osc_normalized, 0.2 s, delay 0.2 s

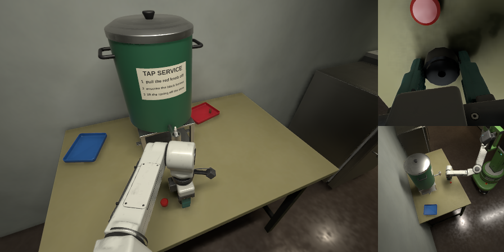R 818 78 16, 0 0 -100, 100 -8 0, 47. Base. Head -20 40. Camera 522 166 604, 72 -26 -64, -34 -94 0

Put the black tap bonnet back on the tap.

[0.001, 0.000, 0.008, 0.000, 0.000, 0.000, 0.31, 0.000, 0.000, 0.000, 0.000, 0.000]
